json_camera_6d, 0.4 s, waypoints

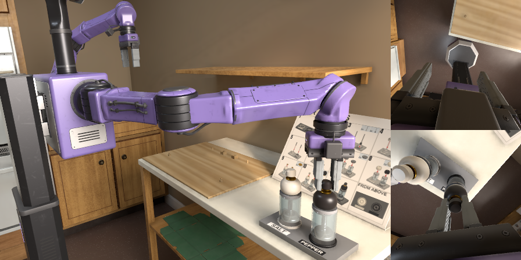R 306 126 685, 5 97 25, 98 0 -19, 25. L -279 -286 1266, 5 97 25, 60 17 -78, 94. Base. Camera 475, -5 -97 -24
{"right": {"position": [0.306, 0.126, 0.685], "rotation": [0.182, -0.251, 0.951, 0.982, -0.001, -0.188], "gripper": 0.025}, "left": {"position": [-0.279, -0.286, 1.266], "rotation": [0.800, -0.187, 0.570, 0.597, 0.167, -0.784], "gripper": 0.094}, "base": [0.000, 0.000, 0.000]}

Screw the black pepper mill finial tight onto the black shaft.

{"right": {"position": [0.307, 0.126, 0.685], "rotation": [0.438, -0.243, 0.865, 0.898, 0.066, -0.436], "gripper": 0.019}, "left": {"position": [-0.279, -0.286, 1.266], "rotation": [0.800, -0.187, 0.570, 0.597, 0.167, -0.784], "gripper": 0.094}, "base": [0.000, 0.000, 0.000]}
